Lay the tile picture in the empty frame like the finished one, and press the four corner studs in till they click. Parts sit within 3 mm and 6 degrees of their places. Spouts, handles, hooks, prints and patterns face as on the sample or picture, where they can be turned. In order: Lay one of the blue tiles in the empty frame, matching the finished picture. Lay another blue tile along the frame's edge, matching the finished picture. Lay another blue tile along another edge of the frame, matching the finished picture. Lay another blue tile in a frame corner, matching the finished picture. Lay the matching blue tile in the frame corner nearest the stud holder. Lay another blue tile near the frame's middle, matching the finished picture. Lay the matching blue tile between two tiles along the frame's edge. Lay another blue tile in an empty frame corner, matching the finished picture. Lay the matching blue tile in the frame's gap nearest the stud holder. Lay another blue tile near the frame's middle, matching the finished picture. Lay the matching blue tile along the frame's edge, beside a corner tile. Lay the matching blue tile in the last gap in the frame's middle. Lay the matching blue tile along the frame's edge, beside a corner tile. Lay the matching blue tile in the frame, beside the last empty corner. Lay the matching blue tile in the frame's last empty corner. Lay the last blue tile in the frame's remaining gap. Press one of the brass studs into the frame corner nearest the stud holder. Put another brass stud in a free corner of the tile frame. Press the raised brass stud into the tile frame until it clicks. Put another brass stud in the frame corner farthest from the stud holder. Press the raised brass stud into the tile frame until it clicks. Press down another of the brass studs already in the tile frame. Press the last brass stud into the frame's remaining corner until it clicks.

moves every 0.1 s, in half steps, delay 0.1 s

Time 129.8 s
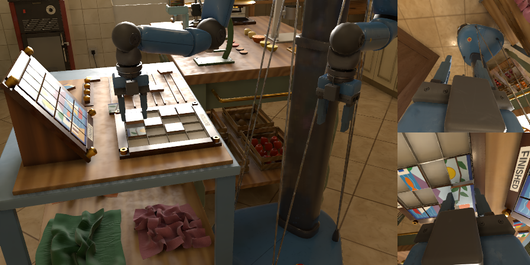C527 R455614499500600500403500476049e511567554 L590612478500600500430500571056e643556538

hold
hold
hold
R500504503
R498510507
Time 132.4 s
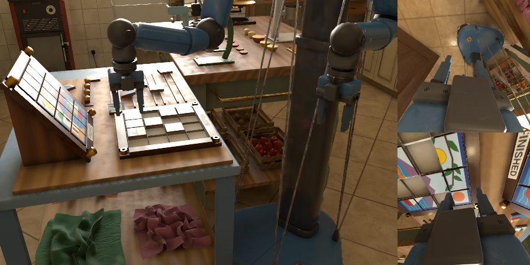C527 R449613509499600505403500476056e510567557 L590612478500600500430500571056e643556538

R441506598518498504500
R452508580515498504500
R470508550511498502500
R485506526507500502500
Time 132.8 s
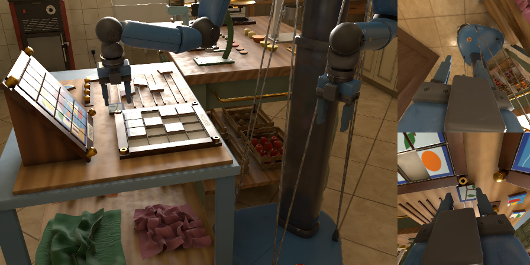C527 R436614531496598518403501475056e506567560 L590612478501600500430500571056e643556538

R494502509
hold
hold
R502508496
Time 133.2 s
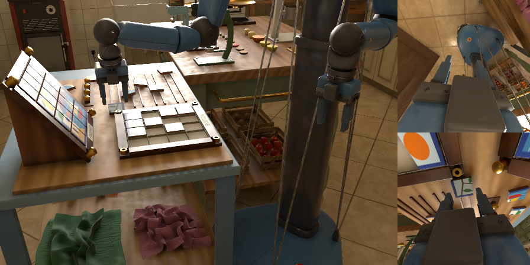C527 R435615533495598520403501475056e506567561 L590612478500600500430500571056e643556538

R504518495
R504522495
R502520496
R500516500
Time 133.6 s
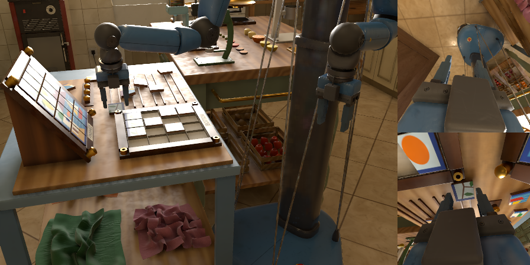C527 R435618532495598520403501475056e507567560 L590612478501600500430500571056e643556538

R500510500
R500504500
hold
hold
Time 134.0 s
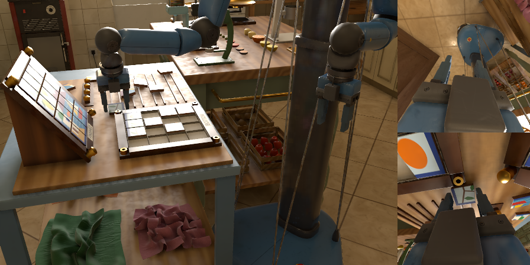C527 R435621532495598520403501475056e507567560 L590612478501600500430500571056e643556538

R500498500500500500490
hold
hold
R500500500
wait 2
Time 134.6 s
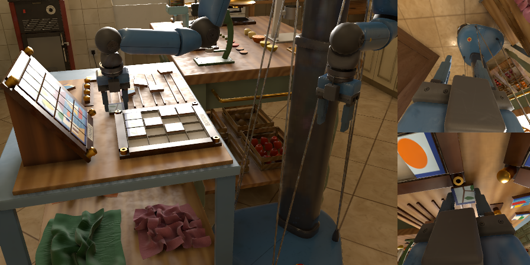C527 R435621532495598520403501475049e507567561 L590612478501600500430500571056e643556538

R500494500
R500484500500500500496
R502472499500504500500
R504462495500512500500
R508460484500532500500
